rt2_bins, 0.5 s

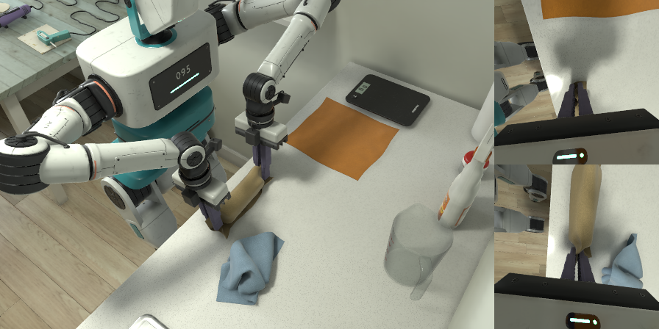R 377 -165 931, 10 9 -99, 99 2 11, 7. L 370 34 932, 11 -8 -99, 99 4 10, 8. Base. Camera 864 -595 1837, -44 51 -74, 77 64 -3

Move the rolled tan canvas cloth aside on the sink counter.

0 127 85 127 128 132 129 241 128 85 128 127 130 129 241 128 128 128
